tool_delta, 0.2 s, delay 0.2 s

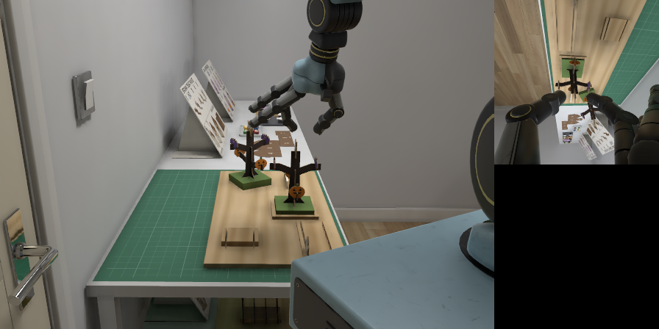R 140 258 1051, -11 92 37, -99 -10 -5, 37, tips 0 -32 176, 30 125 157, 0 29 178, -30 125 157. Camera 538, 0 32 95, 100 0 0

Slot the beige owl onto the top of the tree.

done
